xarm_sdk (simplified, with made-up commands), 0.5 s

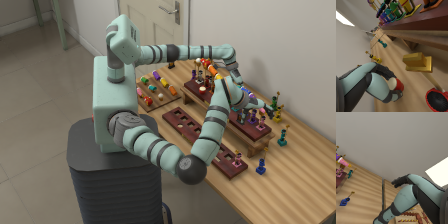R 502 -242 393, 17 0 -98, 98 0 17, 81, tips 13 -10 103, 20 89 104, 5 90 105. L 598 322 56, 0 0 -100, -50 87 0, 27, tips 13 -20 104, 20 -59 105, 5 -60 105. Base. Camera 84 -1258 1381, 8 74 -67, 99 -12 -2
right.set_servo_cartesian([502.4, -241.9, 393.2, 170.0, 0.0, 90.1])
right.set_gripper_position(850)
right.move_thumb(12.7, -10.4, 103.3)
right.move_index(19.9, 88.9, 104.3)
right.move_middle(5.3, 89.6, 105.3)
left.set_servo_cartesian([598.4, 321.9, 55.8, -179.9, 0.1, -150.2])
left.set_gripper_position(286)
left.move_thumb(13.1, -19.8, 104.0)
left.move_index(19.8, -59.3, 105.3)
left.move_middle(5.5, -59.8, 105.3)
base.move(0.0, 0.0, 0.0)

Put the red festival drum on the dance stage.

right.set_servo_cartesian([502.0, -241.8, 393.4, 169.9, 0.0, 90.1])
right.move_thumb(12.6, -10.3, 103.3)
left.set_servo_cartesian([567.6, 318.3, 185.2, -179.8, 0.0, -150.2])
left.set_gripper_position(131)
left.move_thumb(13.9, -29.5, 102.0)
left.move_index(19.0, -54.1, 104.3)
left.move_middle(5.4, -54.6, 103.9)
